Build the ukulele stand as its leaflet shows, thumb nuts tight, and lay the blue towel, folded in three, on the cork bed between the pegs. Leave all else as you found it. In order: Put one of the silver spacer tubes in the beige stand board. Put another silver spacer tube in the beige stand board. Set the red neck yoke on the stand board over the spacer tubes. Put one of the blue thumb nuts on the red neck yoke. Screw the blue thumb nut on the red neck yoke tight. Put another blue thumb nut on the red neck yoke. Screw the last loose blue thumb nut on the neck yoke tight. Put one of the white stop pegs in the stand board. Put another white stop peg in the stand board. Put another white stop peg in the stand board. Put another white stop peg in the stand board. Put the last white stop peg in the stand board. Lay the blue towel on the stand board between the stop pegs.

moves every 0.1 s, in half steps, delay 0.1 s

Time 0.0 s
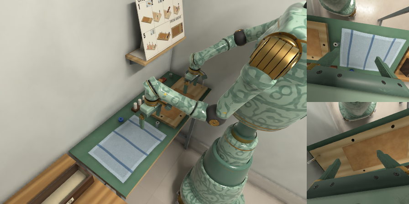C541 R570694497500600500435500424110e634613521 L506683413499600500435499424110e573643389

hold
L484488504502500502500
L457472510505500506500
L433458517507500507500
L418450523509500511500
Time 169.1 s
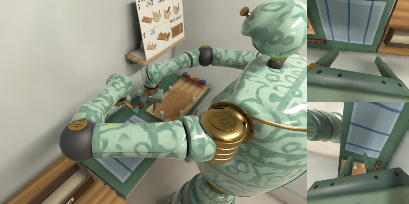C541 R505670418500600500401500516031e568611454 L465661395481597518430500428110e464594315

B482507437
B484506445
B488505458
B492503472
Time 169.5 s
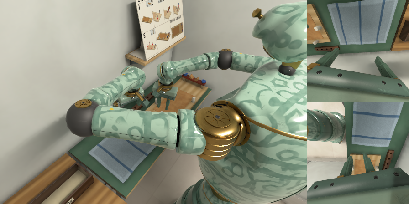C541 R523670426500600500407500536031e590611449 L479661412485597522417500444110e462594332

B496502488
hold
hold
hold
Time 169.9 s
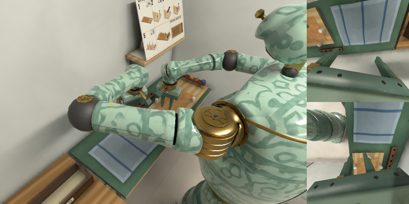C541 R526670427500600500408500539031e595611447 L482661414486597522415500447110e462594337

hold
hold
R500506500e498498502 L500506500e500514500
R500522500e497502506 L500522500e498534500
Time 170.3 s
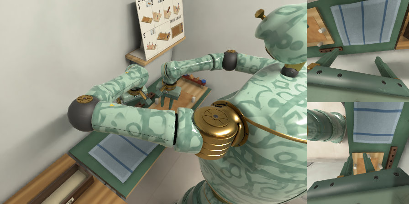C541 R526670427500600500408500539031e595611447 L482661414486597522415500447110e462594337

R500536500e495512511 L500538498e496550500
R500548500e493522511 L500548500e496560500
R500554500e493528509 L500554500e496564500
R500546500e495528509 L500548500500500500500e496556500
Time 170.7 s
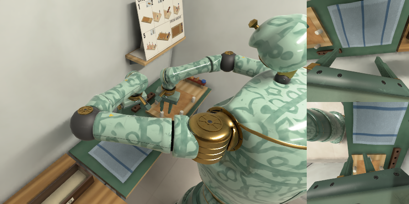C541 R525679427500600500408500539031e594613449 L482670414486597522415500447110e461604337

R502538500e495526511 L502540500e496548502
R502536500e495526511 L502536500e494546503
R502540498e493528511 L500540498e494550501
R500542500e493528511 L500542498e494552501
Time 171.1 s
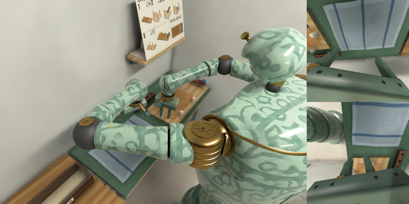C541 R526689427500600500408500539031e593619451 L482679414486597522415500447110e460615337

R500542500e493528511 L502542500e494552503
R500536500e491522511 L502536500e494550503
R500524498e491512513 L500524500e494546501
Re493498507 L500510498e496530498
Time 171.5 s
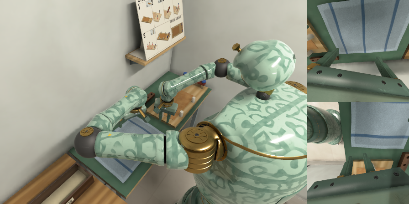C541 R526697427500600500408500539031e591625453 L482688414486597522415500447110e459626337

hold
hold
hold
hold
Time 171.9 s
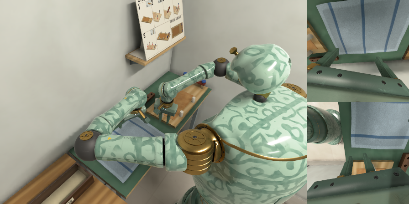C541 R526697427500600500408500539031e590624454 L482688414486597522415500447110e458630337

R500532500 L501508514498512500500
R500560500 L503514528496524500500
R502568500 L504520540494532501500
R504556502 L505522544492536501500
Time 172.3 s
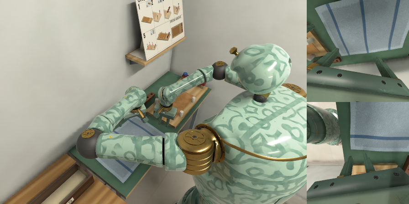C541 R525706427501600500408501539031e590629453 L482690418489597521410499457110e459631340

R504532500500500502500 L505520544492536501500
R502512500 L506520544492538501460
R502500500 L508520543492538501460
L508520543494538503460
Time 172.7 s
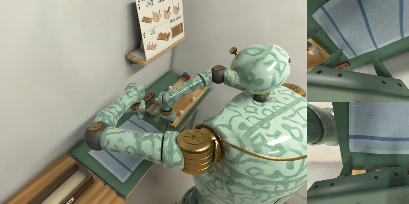C541 R526712427500600500408500539031e590634452 L483695427494598517401497484075e462634349

L508520543494538503461
L508522543492536501500
L506522542492536501500
L504522542492538501500
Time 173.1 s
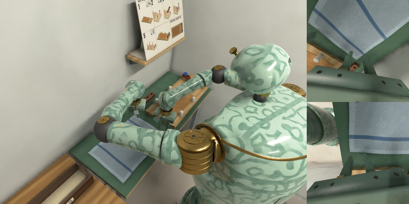C541 R526712427500600500408500539031e590634452 L484700437497599513401496511031e466638360

L504522542494538501500
L504524542494536501500
L504524542492536503500
L506522542492538503500
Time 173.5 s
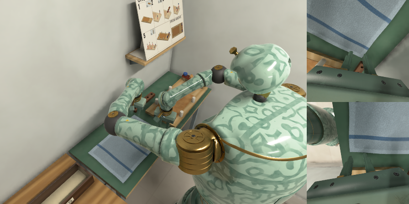C541 R526712427500600500408500539031e590634452 L485704445500600508406497535031e473641370

L506522542494538501500
L506522540494536501500
L505520534494530503500
L505514528496520502500
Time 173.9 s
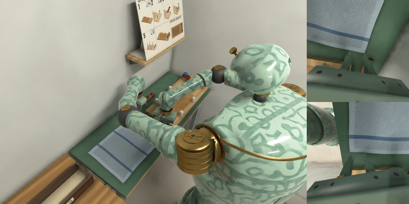C541 R526712427500600500408500539031e590634452 L486710455501600501422500562031e484643382

L504508516500512502500
hold
hold
L498498498500498500500
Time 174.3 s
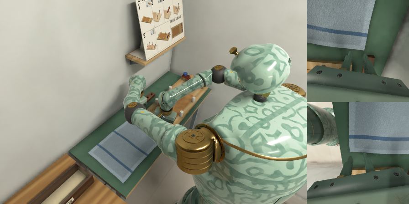C541 R526712427500600500408500539031e590634452 L487712458500600500427500568031e490643387

hold
hold
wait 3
L502498498
hold
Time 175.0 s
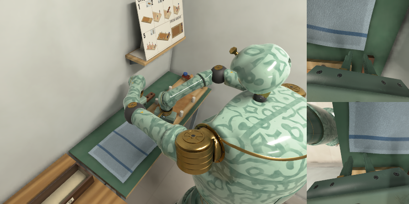C541 R526712427500600500408500539031e590634452 L487712458500600500426500567031e490643387

hold
hold
R501522494500498500500 L502524498
R501544490500496500500 L501548494498500502500
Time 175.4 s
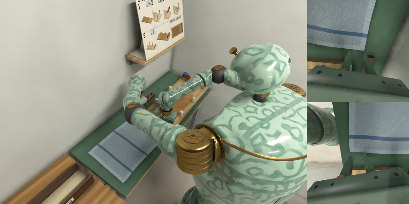C541 R526712427500600500408500539031e590634452 L487712457500600500426500567031e490643386

R501548492 L501550494
R502538496 L502538498
R502520498500500502500 L502522500
R500506500
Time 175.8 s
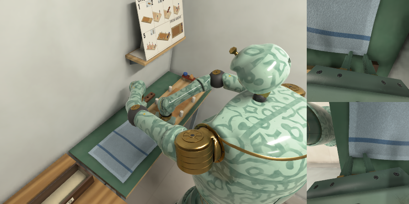C541 R526721425500600500407500537031e589640450 L487721457499600499426500567031e494648388

hold
hold
hold
R502502500 L500502498
L500504498
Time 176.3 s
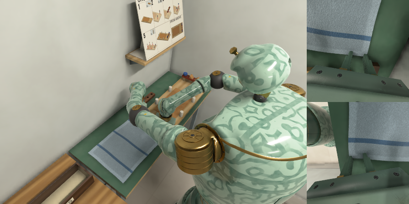C541 R526722425499600500407499537031e590641450 L487722457499600499426500567031e494648388

R500502500 L500506500
R500504500 L500506498
L500506498
hold
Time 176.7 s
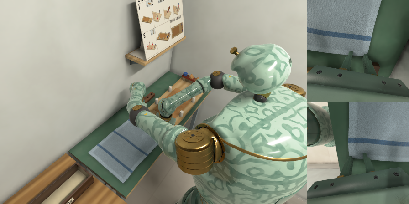C541 R526722425499600500407499537031e590641450 L487722457499600499426500567031e495648388

R500504500
R500504500500500500490 L500506498500500500490
R496504500 L504506496
R494504503500500498490 L505506493500500500490
R490504503 L507506491
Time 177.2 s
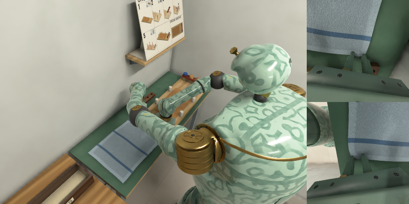C541 R526722426499600500407499537021e590641450 L487722457499600499426500567021e494648388

R492506503500500500494 L507506491500500500494
R490504503500500500494 L509506491500500498494
R492504503 L507506491
R492506503
